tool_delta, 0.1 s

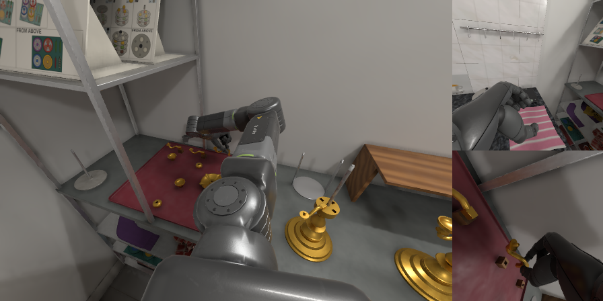R 14 493 662, 57 80 -18, 31 -1 95, 0, tips 15 36 124, 16 56 125, 7 45 63, -10 42 56, -22 41 52. L -346 214 -359, 2 71 70, 95 20 -24, 40, tips 15 -20 124, 21 -74 125, 4 -74 125, -12 -75 122, -27 -77 109. Base. Head -82 37. Camera 580, 1 60 80, 100 -2 0

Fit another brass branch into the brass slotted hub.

R480500473499504501500t504529487i506473486m500500499r499501499l500501499 L500500500500500500501t500500500i500500500m500500500r500500500l500499500 B500500500
